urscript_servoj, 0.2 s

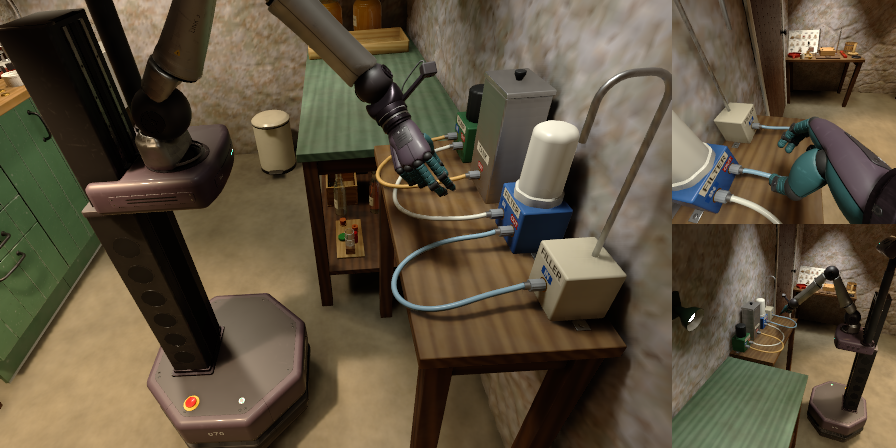R joints 1 35 0 102 99 -41 -6, 627 -139 972, 62 -8 -78, -12 -99 0, 40, tips 15 19 124, 24 75 125, 6 74 125, -10 41 66, -21 39 59. Torso joints 680. Base. Camera 434 -797 1402, -3 78 -62, 100 -2 -7
servoj([0.0253, 0.6143, 0.0065, 1.7787, 1.7270, -0.7239, -0.1078])
rq_move(148)
set_thumb([0.015, 0.019, 0.124])
set_index([0.024, 0.075, 0.125])
set_middle([0.006, 0.074, 0.125])
set_ring([-0.010, 0.041, 0.066])
set_little([-0.021, 0.039, 0.059])
set_torso([0.680])
set_base([0.000, 0.000, 0.0000])

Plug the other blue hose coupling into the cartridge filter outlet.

servoj([0.0254, 0.5777, 0.0104, 1.8113, 1.7351, -0.7282, -0.1161])
set_index([0.024, 0.074, 0.125])
set_base([0.000, 0.000, 0.0003])
